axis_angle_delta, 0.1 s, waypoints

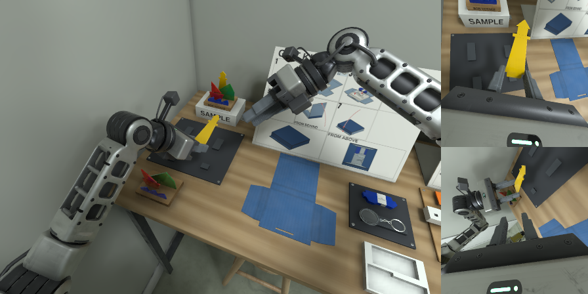R 496 -69 217, -7 74 -67, 49 -56 -67, 30. L 521 64 111, 53 -48 -70, -66 -75 1, 39. Base. Head 0 46. Camera 120 0 516, 69 0 -72, 1 -100 0

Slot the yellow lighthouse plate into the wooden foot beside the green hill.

right position: 0.0 0.0 0.0; rotation: -0.66 -0.63 0.41 0.9
left position: -4.7 -4.0 1.7; rotation: -0.47 -0.71 -0.53 18.5; gripper: 2.9
base: 0.0 0.0 0.0
head: 0.6 -1.0
